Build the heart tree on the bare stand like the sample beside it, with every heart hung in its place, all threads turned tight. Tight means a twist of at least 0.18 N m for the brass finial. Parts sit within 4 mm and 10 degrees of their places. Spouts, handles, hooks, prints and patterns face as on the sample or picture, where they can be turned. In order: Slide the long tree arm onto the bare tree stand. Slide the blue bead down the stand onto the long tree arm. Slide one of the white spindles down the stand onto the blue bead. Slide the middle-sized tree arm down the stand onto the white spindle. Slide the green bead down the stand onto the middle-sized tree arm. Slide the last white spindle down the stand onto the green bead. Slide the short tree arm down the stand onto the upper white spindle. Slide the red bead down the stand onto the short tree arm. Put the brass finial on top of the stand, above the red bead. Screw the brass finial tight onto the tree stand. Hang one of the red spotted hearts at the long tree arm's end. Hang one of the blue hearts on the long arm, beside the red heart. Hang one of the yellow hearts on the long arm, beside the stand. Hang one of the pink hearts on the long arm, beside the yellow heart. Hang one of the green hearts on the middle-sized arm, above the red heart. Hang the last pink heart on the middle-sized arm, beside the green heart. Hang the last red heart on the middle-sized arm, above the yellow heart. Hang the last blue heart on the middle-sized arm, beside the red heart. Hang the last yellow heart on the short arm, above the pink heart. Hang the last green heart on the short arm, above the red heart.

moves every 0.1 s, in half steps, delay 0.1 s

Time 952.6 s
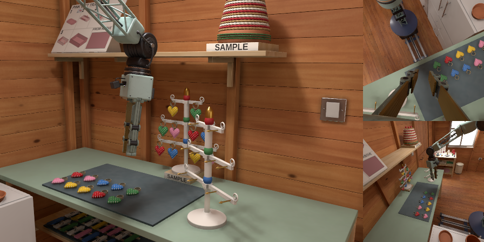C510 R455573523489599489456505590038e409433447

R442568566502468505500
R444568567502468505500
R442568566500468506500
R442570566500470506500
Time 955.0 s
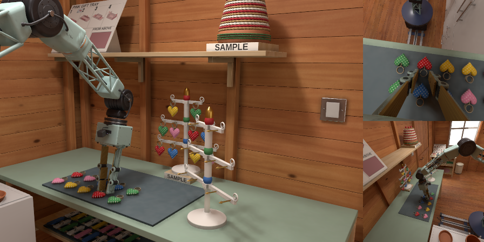C510 R429617553487597482418500557038e402468478

R500500500
R500500500500500500474
hold
R500500500
hold
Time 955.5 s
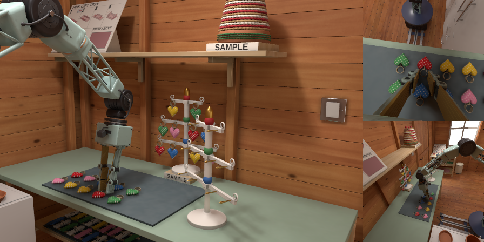C510 R429617553487597482418500557027e402468478

hold
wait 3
R500492500
R500482500
R503468499
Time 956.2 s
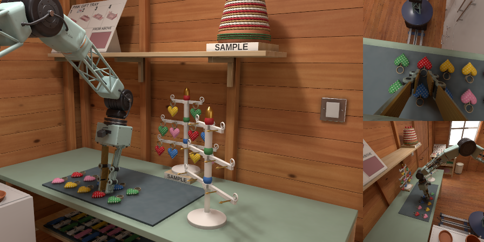C510 R429616553487597482418500557026e402467478

R506458496504502501500
R512454490511506500500
R521456484520510497500
R529464479527512495500
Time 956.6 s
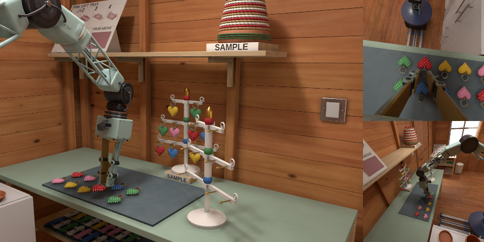C510 R431608552487598487419497559026e402457471

R537472475531514492500
R537476473531516490500
R537476473532518488500
R537476473531518486500
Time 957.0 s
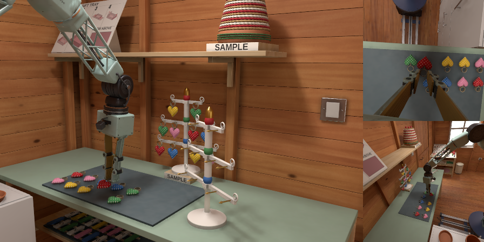C510 R438602547493599510425488565026e403439457

R540476472530518483500
R540478472528518481500
R539478474527518480500
R539478474523518477500
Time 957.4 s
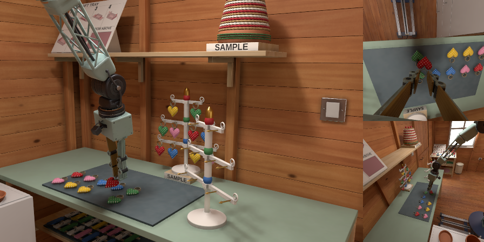C510 R446598541507595532432481571026e402428445

R539478474522516476500
R537478473522516474500
R538482471522516474500
R544486467521516471500
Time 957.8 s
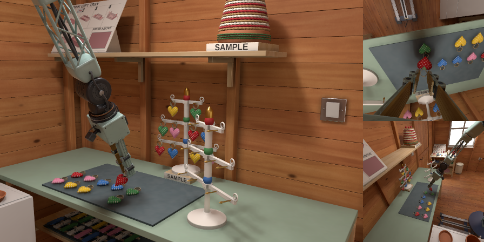C510 R454592537527585545438479576026e399422440

R547488470517516470500
R545492476514516469500
R545500480514516467500
R548508486513516464500
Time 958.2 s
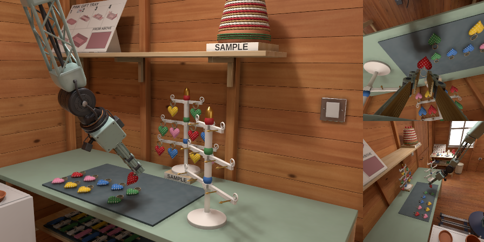C510 R463590530547572551442481579026e399423442

R549510488511516464500
R550512491511516464500
R550512491510514461500
R550514491511514459500
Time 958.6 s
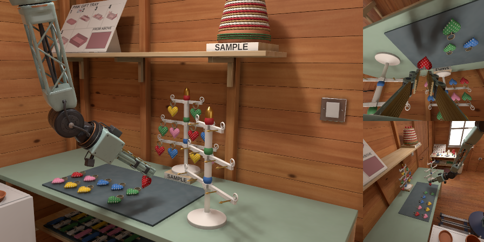C510 R473591527566554551446488583026e401434453

R548514490509516458500
R547514494508514460500
R543512499509512465500
R537510505506508472500
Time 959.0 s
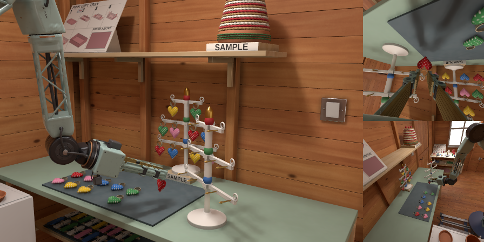C510 R484593524582533547451497587026e405451466

R529508508504506482500
R518506509
R512502509
hold
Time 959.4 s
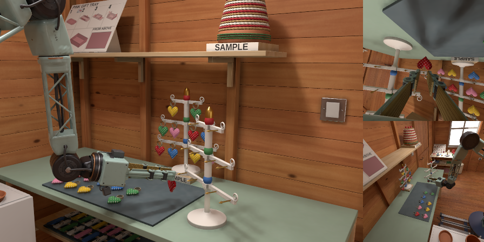C510 R489594525587522545454499589026e407459470

hold
hold
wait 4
R501500503
hold
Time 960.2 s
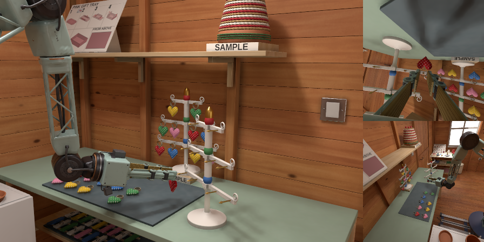C510 R489594526586523545454499589026e407458470

hold
hold
R503500503497500501500
R511500506497500503500
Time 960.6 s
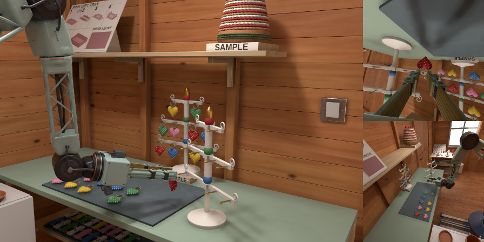C510 R490594526586523545454500589026e407458470

R520498509497500508500
R525498513497500509500
R529500515
R529500515
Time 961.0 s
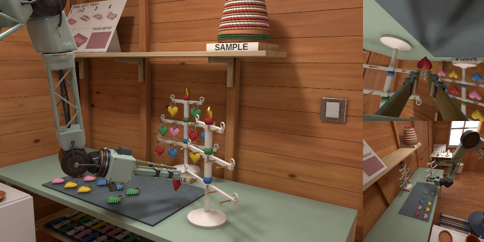C510 R494594529586528544455500589026e409456467

R526504511
R516506508
R509506505
R505506504502500501510
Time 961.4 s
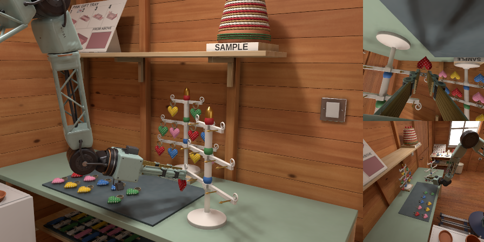C510 R498595531585528544454499589026e412457467

hold
hold
hold
hold
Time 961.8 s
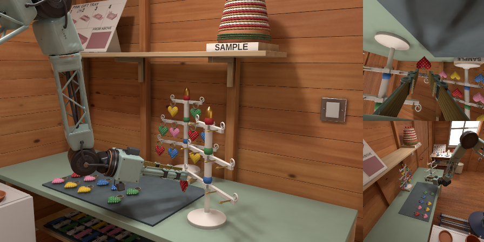C510 R499595531585528544454499589037e412458467

hold
hold
R493500495
R486500493
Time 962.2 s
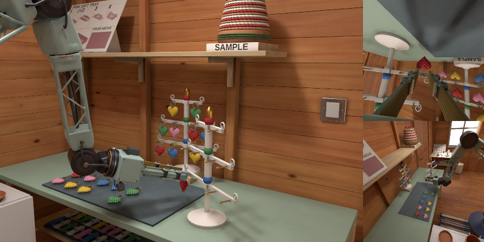C510 R498596531585528544454499589037e412458467

R469496485503502497500
R456494480508504496500
R442494477504502501500
R439494480496496511500
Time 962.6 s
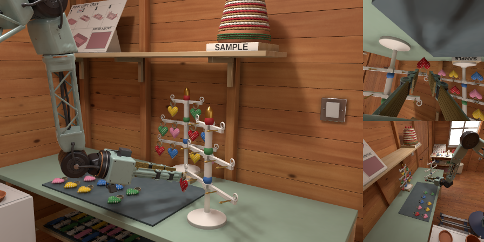C510 R490595527586526544455496589037e407457468

R441496493492492521500
R447498511492490529500
R458502527491488535500
R464502534491488542500
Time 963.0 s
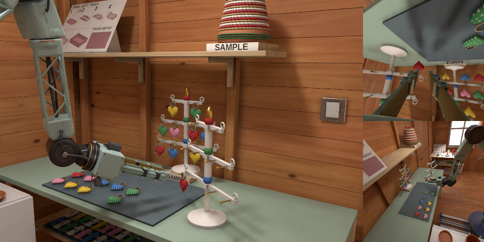C510 R479594528577542548450493586037e402444462

R467504537491486543500
R468502541491486542500
R469502540489484541500
R468502541487482540500
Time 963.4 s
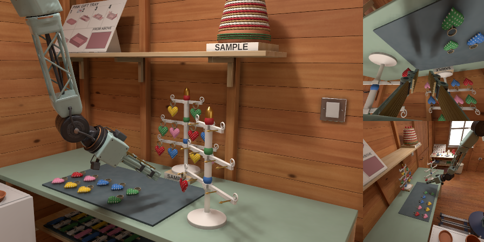C510 R472596536559563550447484583037e401434452

R469502540486482538500
R467502539487482536500
R467502539485482535500
R469500540484482532500
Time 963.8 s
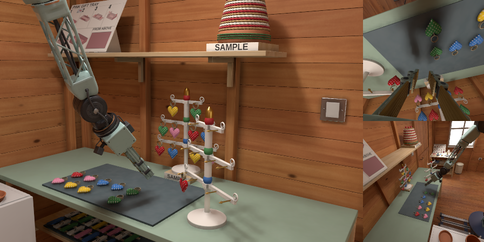C510 R466596544537580548442479579037e403430447

R470500542481480529500
R467500543479480529500
R465494549478480526500
R464498546478480524500
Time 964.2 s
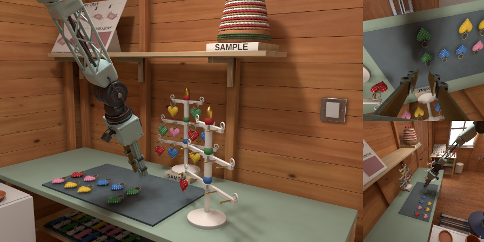C510 R459597552515591539437479575037e406433449

R468504541477480522500
R469504540475480521500
R469504540474480518500
R469504538475480516500
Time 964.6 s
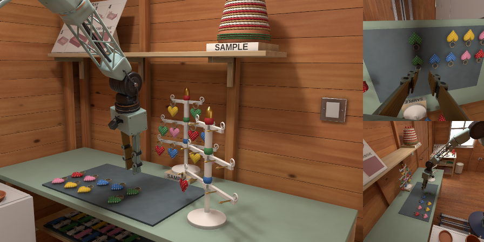C510 R453597560498598522430483569037e409444458

R469508538474482514500
R472512537472482511500
R472518537469482508500
R475524533470484506500
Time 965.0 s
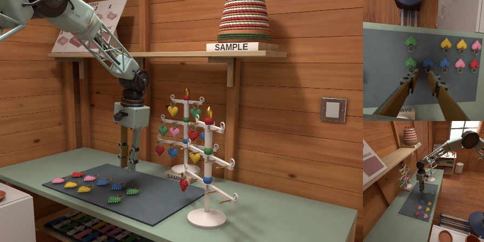C510 R446599567488599501422491562037e409463472

R477530528473488505500
R482534521478492503500
R489534513485494501500
R493530508492496499500
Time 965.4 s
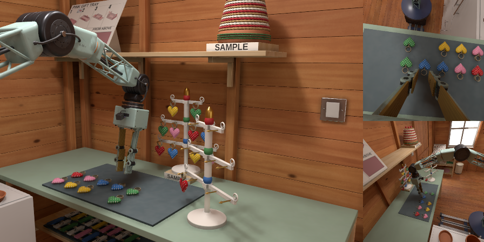C510 R442605572487598483418499557037e408485484

R499522504
R499514502
R502506501500500500500
hold
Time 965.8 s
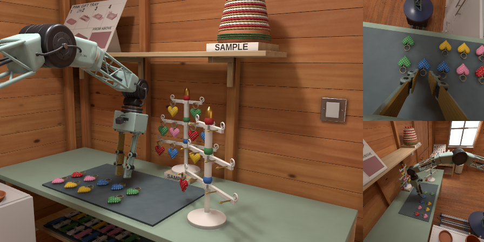C510 R442608572487597482418500557036e408489485

hold
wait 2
R500512500
R500522500
R502536501
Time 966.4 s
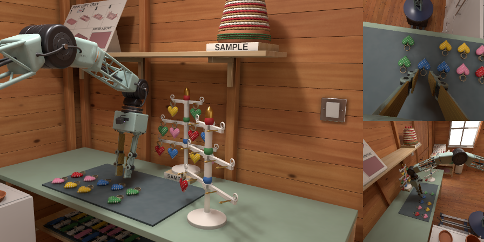C510 R442609572487597482417500557037e408490486

R502538501
R502534501
R499520502
R499508502
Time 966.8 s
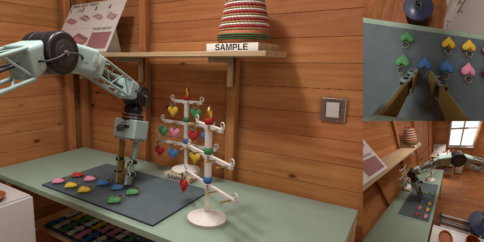C510 R442616573487597481417500557036e409494487

hold
hold
R501498498500500500475
hold
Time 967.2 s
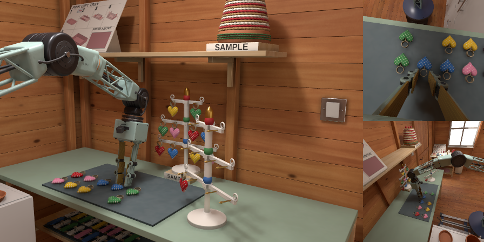C510 R442617573487597482417500557036e408494487

R500500500
hold
hold
hold
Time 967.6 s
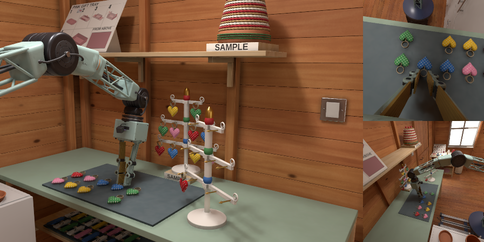C510 R442617573487597481417500556026e408494487

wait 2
R500492500
R500482500
R503468497
R505460493502502501500
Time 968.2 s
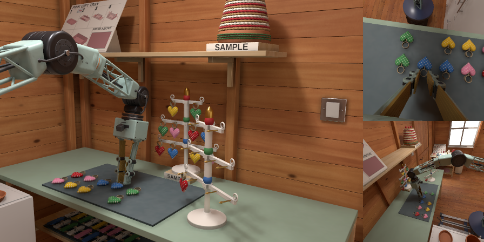C510 R443614573487597482417500556026e408492486

R510456484508504501500
R516458474515506499500
R524466462522510497500
R527474455525514494500
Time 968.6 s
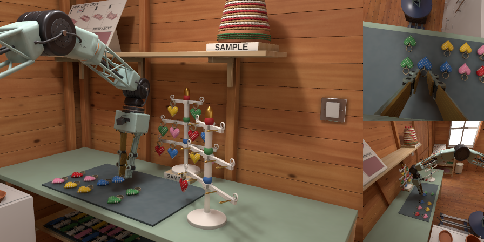C510 R446606568488599491420495560026e410474478

R531480450528516493500
R531478450529516491500
R533480450528516489500
R531480450526516486500
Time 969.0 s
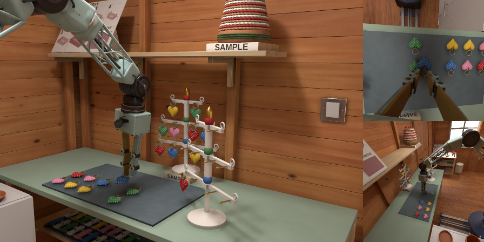C510 R452602557494599513427486567026e411450462

R531482450525516484500
R531480450524518481500
R531482450522518480500
R533482450523516478500
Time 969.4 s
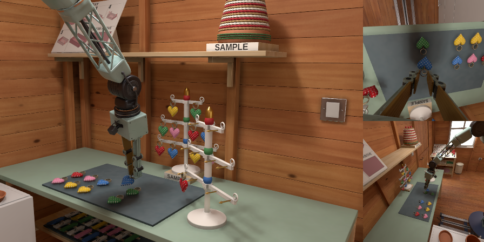C510 R459598547509594532434482572026e409434449

R533482450521516478500
R530484452519516477500
R529484451520516475500
R531484450518516473500
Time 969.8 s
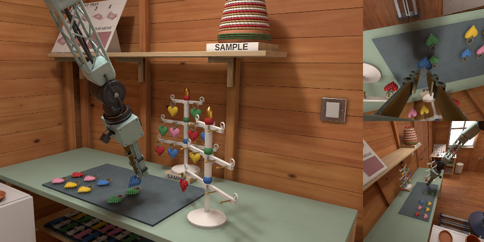C510 R465594538528585544439480577026e405426441

R536488441517514472500
R539488446517514472500
R536488449515514469500
R537488452514516467500
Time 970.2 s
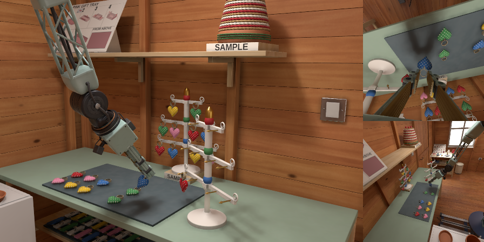C510 R472591526547572551442481579026e405424439

R539494457512516466500
R542500460510516465500
R547508466509514463500
R548514468510514461500
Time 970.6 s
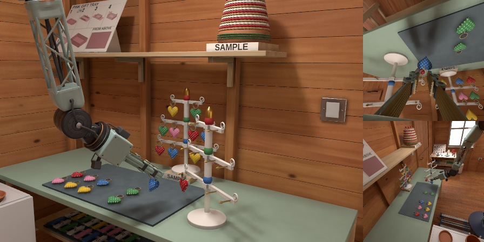C510 R481590516566555551446487583026e408430445

R549518471508514460500
R550516474508514460500
R549516477507514462500
R544516484508512467500
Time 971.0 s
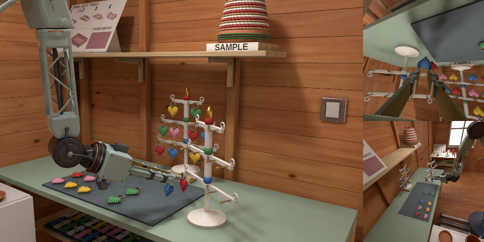C510 R491592510581534547451496587026e414446457

R536512494505508474500
R529508502504504484500
R521506508
R512504509501500498500
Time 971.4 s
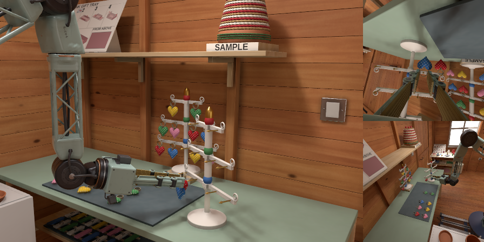C510 R497594509586523545454500589026e419457462

hold
R501502503
hold
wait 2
R506498502499500502500
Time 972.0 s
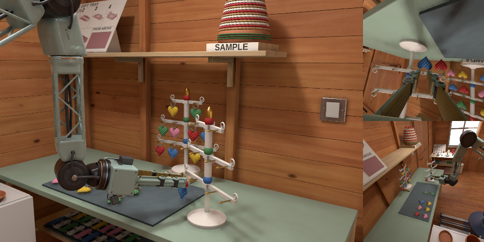C510 R498594509586523545454500589026e419458462

R511498506496500505500
R520498509495500509500
R525498513495500509500
R531498514495498507500
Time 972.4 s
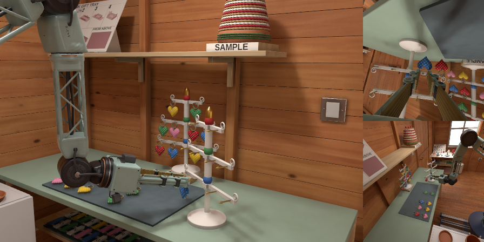C510 R501594511586526544454500589026e420454460

R529500515
R523504513
R516508510500500500500
R511508506
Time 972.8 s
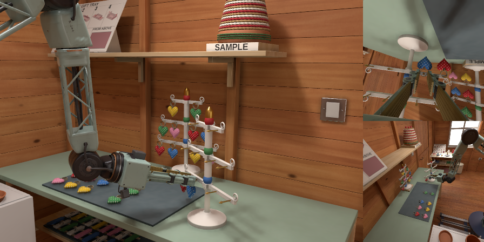C510 R506594514585529544454501589026e422454458

R506506502500500500510
hold
hold
R500502500
